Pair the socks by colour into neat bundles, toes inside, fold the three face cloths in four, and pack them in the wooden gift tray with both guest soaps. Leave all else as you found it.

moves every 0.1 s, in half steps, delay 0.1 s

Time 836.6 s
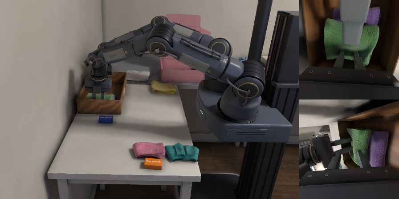C525 R444629553500554416500584554046e515568620 L444643538494598516600506500025e511556492

R501502515
R501506515
R504508513
R504510513
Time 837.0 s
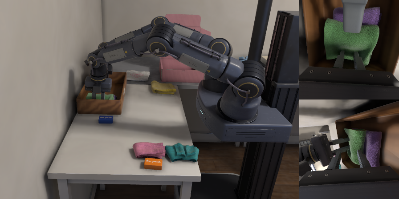C525 R444630557500554416500584554046e516569621 L444643538494598516600506500025e511556492

R502512509
R501516506
R502514502
R502510500
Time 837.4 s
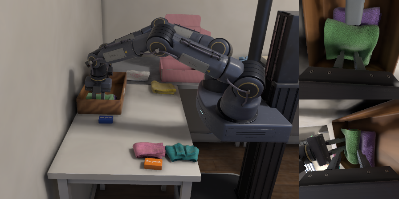C525 R444633559500554416500584554046e516571622 L444643538494598516600506500025e511556492

hold
hold
hold
R503500496502500500500
R501502494506500499500
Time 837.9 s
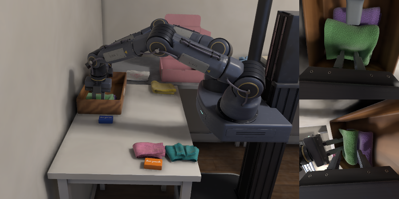C525 R444634559500554416500584554046e516572622 L444643538494599516600506500025e511556492

R502504492510500500500
R502504492514500501500
R502506490514500501500
R500508488514500501500
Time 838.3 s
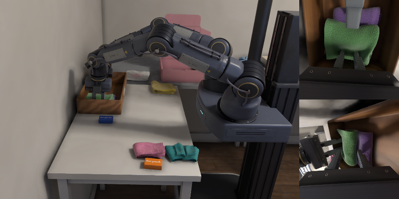C525 R444635558500560420500580560046e515569620 L444643538494599516600506500025e511556492

R502508488515500499500
R502506488516502499500
R502506488516500501500
R502506488514500501500
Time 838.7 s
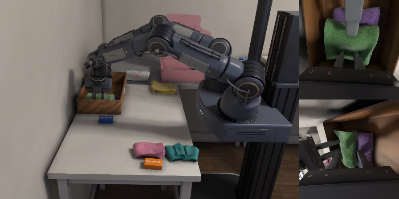C525 R444637556500568427500573568046e514565617 L444643538494599516600506500025e511556492

R501504486508500500500
R502502482
R502502482502500500500
R504500482
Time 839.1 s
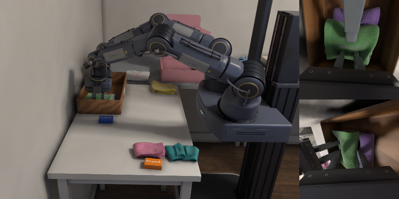C525 R444638553500573431500569573046e513563613 L444643538494598516600506500025e511556492

R503494484496500501500
R502488488488500500500
R502484492486500499500
R501482494485500501500
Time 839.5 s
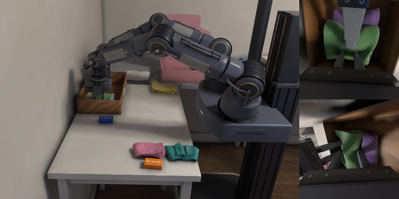C525 R444638550500570429500571570046e513564613 L444643538494598516600506500025e511556492

R501482494485500501500
R503484496484500501500
R503482496486500499500
R503480496488500500500
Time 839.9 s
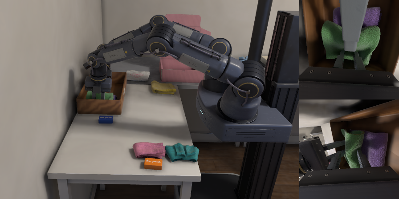C525 R444635549500562422500578562046e514567616 L444643538494598516600506500025e511556492

R501478494490500500500
R501480496492500500500
R501480496
R503480495496500501500
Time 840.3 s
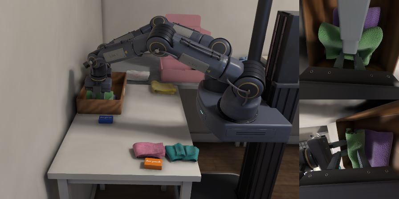C525 R444631549500556417500583556046e514568618 L444643538494598516600506500025e511556492

R503482496
R501486504498500500500
R502492511
R504494513
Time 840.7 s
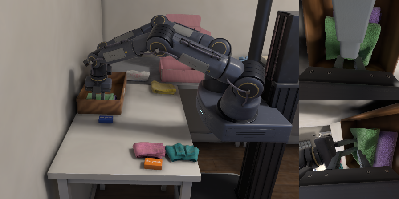C525 R444627549500554416500584554046e515567618 L444643538494598516600506500025e511556492

R503496515
R501496515
R501498516
R503500517
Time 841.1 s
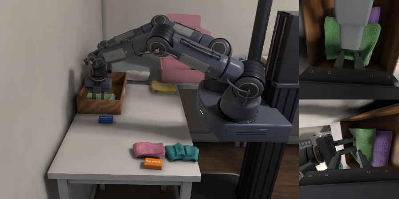C525 R444627552500554416500584554046e516566620 L444643538494598516600506500025e511556492

R503500517
R503500515
R503500515502500500500
R501500515
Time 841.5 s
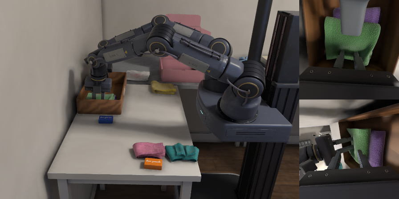C525 R444627556500554416500584554046e516567621 L444643538494599516600506500025e511556492

R501500515502500500500
R501502515502500500500
R503504515504500501500e501508506
R503504515
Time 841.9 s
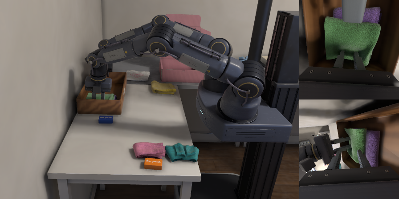C525 R444628559500556417500583556046e517567622 L444643538494599516600506500025e511556492

R502504513502500500500
R501502506502500500500
hold
R504498499
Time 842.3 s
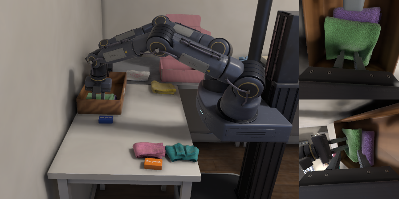C525 R444629562500557418500582557046e517568623 L444643538494599516600506500025e511556492

hold
hold
L502496498
L502488498
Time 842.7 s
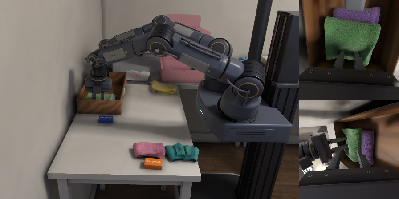C525 R444629562500557418500582557046e517567623 L444643538494599516600506500025e511556492

L502474498
L502462498502498498500
L502450498
L503444495
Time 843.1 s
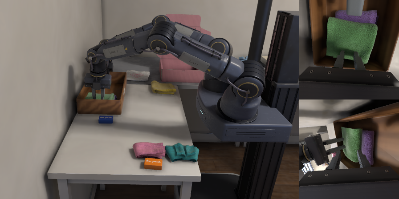C525 R444629562500557418500582557046e517567623 L444638538494598517600506501025e512554491

L504442493
L505446485500500500503
L509452475
L513458464500500500505
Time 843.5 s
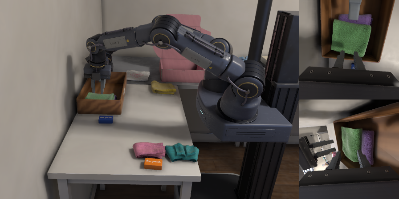C525 R444629562500557418500582557046e517567623 L444626536494598517600506501025e514549490

L513464456
L514468452500500500503
L514476450498500500500
L515480448498500500503
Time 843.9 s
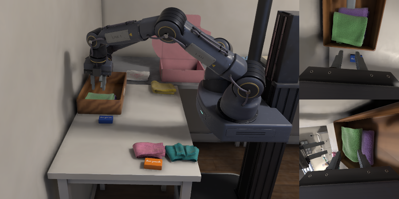C525 R444629562500557418500582557046e517567623 L447620527494598517600506501033e518542483

L515484446498500500500
L513486445498500500500
L512490449496500497500
L511494455496500497504
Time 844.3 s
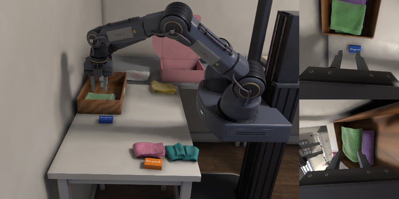C525 R444629562500557418500582557046e517567623 L449617516494599515600506501036e521537476

L509496467
L506496479498500500500
hold
L503500496
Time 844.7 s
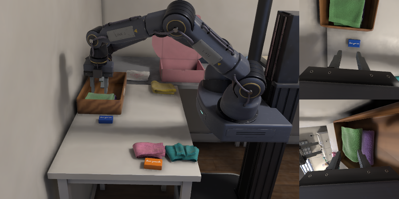C525 R444629562500557418500582557046e517567623 L451616510496599513600504501040e523535473

hold
hold
R503492505504498501500 L504502499500500500503
R506486511508498500500 L506506499500500500510
R509474524514494501500 L508514500500500498500
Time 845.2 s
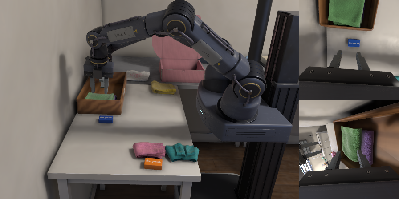C525 R445628563500559419499581559046e517567623 L451617510496599513600504501040e523535473

R513464535520492504500 L510522500503500496518
R518456544525486505500 L514528503503500495500
R525458550527482506500 L514528503501500494524
R529468549525478507500 L512526502501500496500
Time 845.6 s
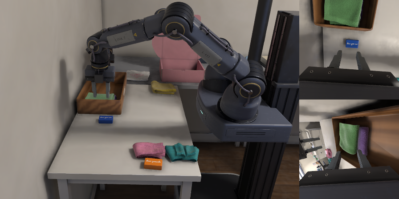C525 R447621571504570429493571570046e520559622 L453622511499599514600501501040e522536472

R531482547523476507503 L508522502500500498527
R534490544521474508500 L508518502
R533492537517472507500 L506516501502498500503
R534494535517470507500 L504514501
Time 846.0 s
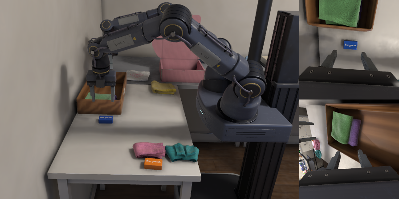C525 R453617580511581442476559577049e523551621 L454626511500599515600500501071e520538472

R534494533517470506500 L504512503500498500503
R536494532515470505500 L504510503500500500500
R537494530513468507500 L504510501
R539494530511468506500 L504510501
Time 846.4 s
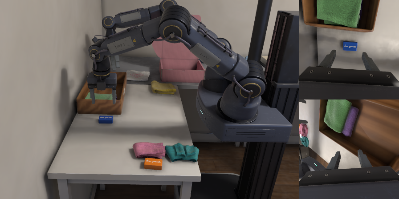C525 R460616587519587454457549576049e525547621 L454629512500599515600500502074e520539472

R541496529511468504500 L504510501500498502503
R542498527509468504500 L504510501
R544496525507466504500 L504512501
R548496524504466501500 L504514501
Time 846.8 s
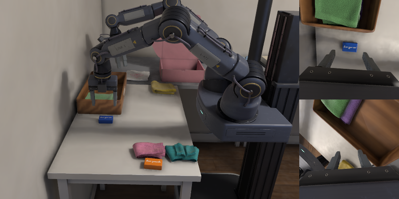C525 R468616594525591466438542567049e529543622 L455631512499599515600500503077e520539473

R550498524502466498500 L502516500
R554502523501466496500 L502516500
R553504519501466496500 L504514501
R556506517499466494500 L504514501
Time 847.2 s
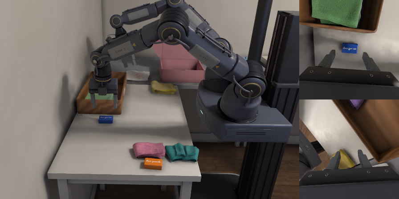C525 R478616598533591474424542550049e533539624 L455635513499599515600500503077e519541473

R556508517500466492500 L502512500502500500500
R556512517500466492500 L502512500
R554514515500468492500e510502512 L502512500
R554516515498468491500 L504514501
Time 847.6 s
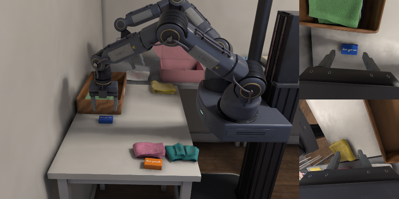C525 R489619602543589483417546531049e536537626 L455638513499599516600500503077e518542473

R554520515498468489500 L502516500
R556528513500468488500 L502522500
R555536511500470488500 L502526500
R545552507500476488500 L502530500
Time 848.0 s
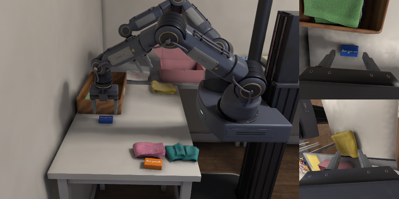C525 R501624606552585493416553511049e537538628 L455642513499599516600500503077e517544473

R534562503500482490500 L502534500
R522564500500488490500 L500532500
R515556499499494494500 L502526500
R510542500501496496500 L502518500
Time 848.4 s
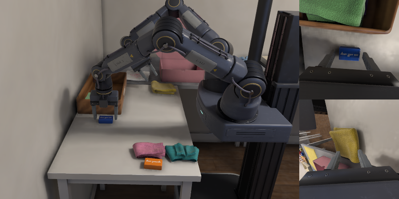C525 R507636606559581500419559501049e533543629 L455649514499599516600500503077e515548474

R506524499500498498500 L502510498
R504510499
hold
hold
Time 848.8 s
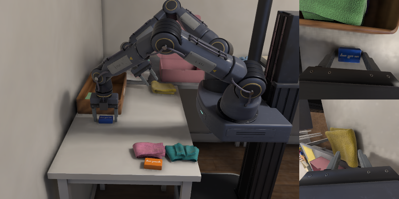C525 R508641606560580500420560500049e531547629 L455651514499599516600500503077e514549474

hold
R500500498 L502498500500500500497
R500502498
R502506498
R504510499
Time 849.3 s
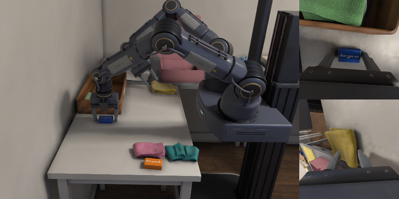C525 R508642606560580500420560500049e531547629 L455651514499599516600500503077e514549474

R504512499 L502498498500500500497
R504514499
R506514499 L502498498500500500497
R510510500
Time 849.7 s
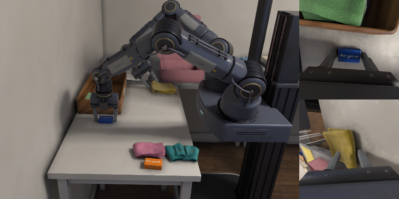C525 R508645606560580500420560500049e530549629 L455651514499599516600500503068e514549474

R513506498 L502498498500500500497
R515502499
R516500499500500498500 L500500498500500500497
R516498499
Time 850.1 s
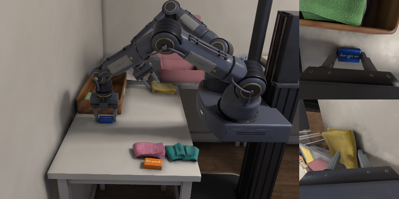C525 R511646607560580500420560500049e530549630 L455651514500599516600500503062e514549474

R517496497499500494500 L502500498500500500497
R517492497500500492500
R513488498500500490500 L502498500500500500497
R510484500500500488500
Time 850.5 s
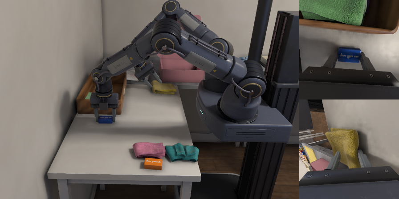C525 R514645606564577500423564500049e530549630 L455651514500599515600500503060e514549474

R508484500500500488500
R506484499500500490500
R504486499
R502492498501500496500
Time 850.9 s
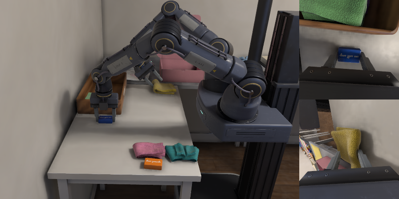C525 R515642606570572500428570500049e529550629 L455651514500599515600500503059e514549474

R502494498
hold
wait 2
R502500500500500502494
R502502500500500502487
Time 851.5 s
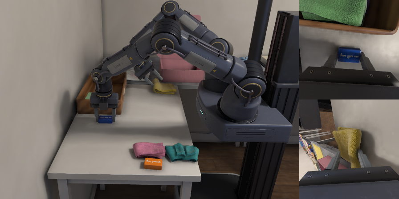C525 R515642606571571500429571500049e529550629 L455651514500599515600500503059e514549474

R500504500499500504500
R498504498499500504480
R496504499501500504500
R496504499501500504493
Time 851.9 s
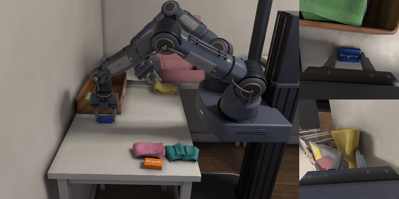C525 R514643606569572500428569500029e529549629 L455651514500599515600500503059e514549474

R496504499
R496504499499502504493
R496504499
R496504499500500502495
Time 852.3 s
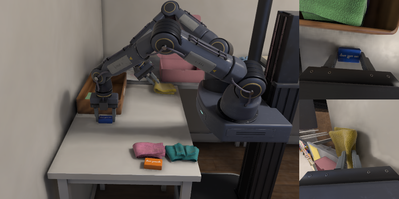C525 R513644607567574500426567500015e529550629 L455651514500599515600500503059e514549474

R496504497
R496504497500500500494
R496504499500500500494
R496504499500500500495
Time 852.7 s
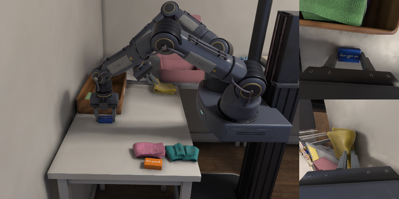C525 R512645606567574500426567500009e529551629 L455651514500599515600500503059e514549474

R498502500500500500495
hold
R502498498
hold
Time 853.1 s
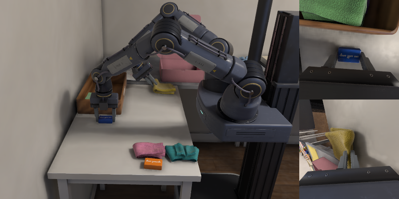C525 R511646607567574499426567500008e528552629 L455651514500599515600500503059e514549474

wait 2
R502494498502500502500e503500505 L502496498
R502488498501500504500 L502492498
R504478501500498508500 L502484498
R506468499500498512500 L502478498
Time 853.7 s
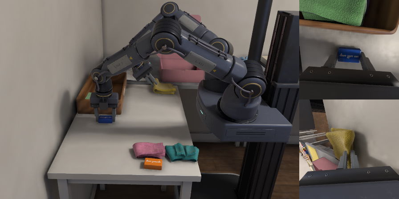C525 R511645606566575500425566500008e529551630 L455651514500599515600500503059e514549474

R508458500500500518500 L501470496
R511448498502500523500 L502462492502500502500
R513444496501500527500 L504454489
R515444495500502529500 L505450485502498500500
